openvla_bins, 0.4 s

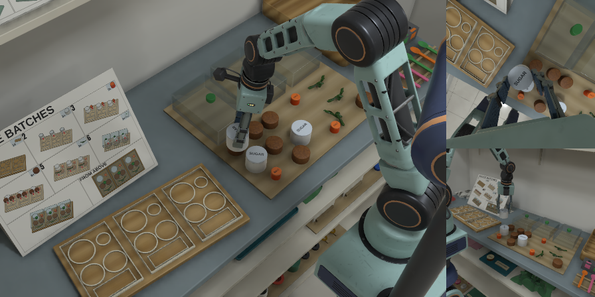R 41 -45 1427, -17 60 78, 4 -78 62, 57. Base. Camera 1251, 0 -62 -79

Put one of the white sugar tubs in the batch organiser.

65 166 102 128 128 128 96 128 128 128
